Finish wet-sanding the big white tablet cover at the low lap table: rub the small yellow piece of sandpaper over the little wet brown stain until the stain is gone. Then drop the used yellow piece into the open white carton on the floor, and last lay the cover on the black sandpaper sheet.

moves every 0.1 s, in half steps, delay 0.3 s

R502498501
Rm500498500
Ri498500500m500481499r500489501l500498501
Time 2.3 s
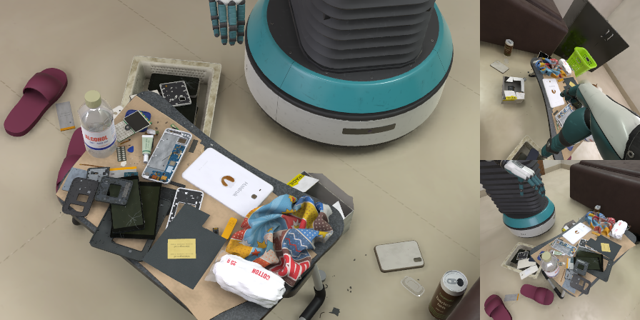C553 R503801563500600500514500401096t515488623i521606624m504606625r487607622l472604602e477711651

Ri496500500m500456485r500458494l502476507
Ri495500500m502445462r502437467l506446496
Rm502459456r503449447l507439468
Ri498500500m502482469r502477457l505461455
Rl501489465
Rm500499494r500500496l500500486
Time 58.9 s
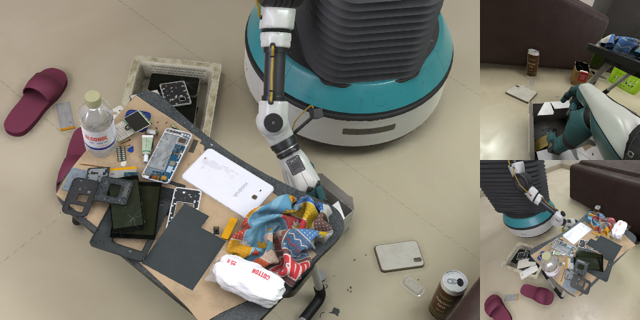C553 R557899516545589487521476405051t516502623i515593625m507544574r490540566l479540559e529799591

R501452503t499498500
R500424500t499499500
R500406500
R502398501
R500394500
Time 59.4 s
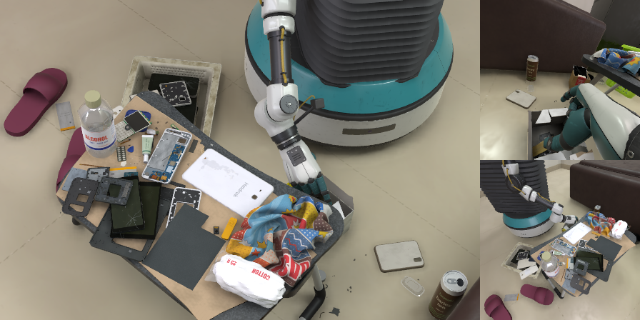C553 R557887516545589487521476405055t515499624i515594625m507544574r490540566l479540559e529799605

R498392499
R488402496502502501500
R473412491505506503500
R461434489509514505500
R453456487513522509500
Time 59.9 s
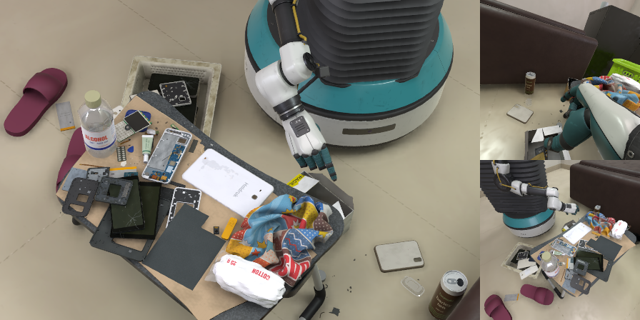C553 R556860515544589487520476405055t515499624i515594625m507544574r490540566l479540559e527796619

R449476485516526513500
R441486479518528514500
R435492478518530514500
R432496478518530514500
R432496478518528514500
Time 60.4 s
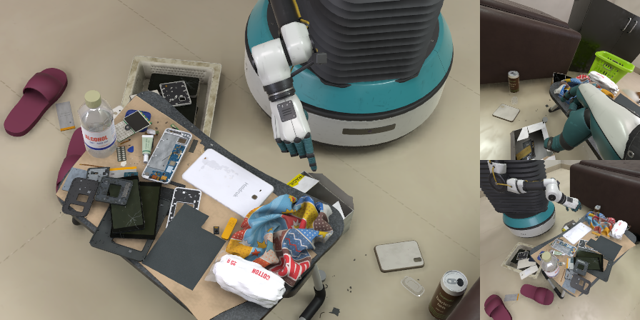C553 R542850512534594491503489401055t515499624i515594625m507544574r490540566l479540559e522795619

R431496477518528514500
R430498479518528514500
R432496478518528514500
R431496477518528514500
R431496477518528514500
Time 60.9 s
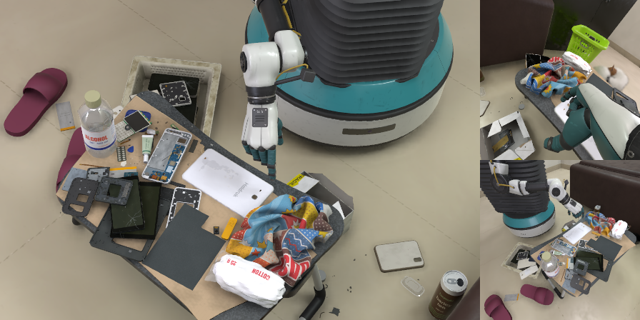C553 R523850506522598500476505403055t515499624i515594625m507544574r490540566l479540559e516795611

R432496478517528515500
R432494478517528515500
R447494484514522512500
R475496492508510506500
hold
